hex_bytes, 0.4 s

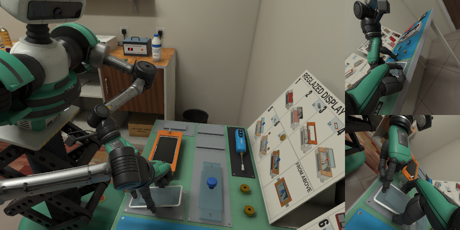R -39 489 413, 24 97 -2, 15 -1 99, 67, tips 15 6 125, 23 88 126, 6 88 126, -10 40 66, -21 39 60. L -124 517 480, 27 95 -12, -56 26 78, 0, tips 33 -78 95, 29 -110 121, 5 -40 64, -10 -38 59, -22 -38 54. Base. Camera 513, 0 51 86, 100 -1 0

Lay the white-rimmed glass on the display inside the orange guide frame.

8008008008008008005637FF83480080D8068008008008008007FF7D77FD8007D8800800800800800800FFF800800800800800800800800800800800800800800800800800800
